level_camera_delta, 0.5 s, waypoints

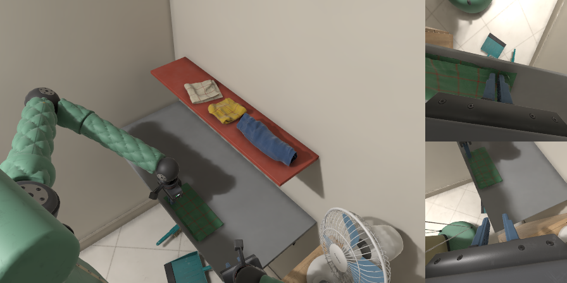R 68 990 425, -15 79 59, 90 -15 42, 29. L -167 1138 755, -1 100 3, -62 -3 78, 7. Base. Camera 1164, 0 72 69, 100 0 0

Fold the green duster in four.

R500500500 L500513500500500500502 B500500500
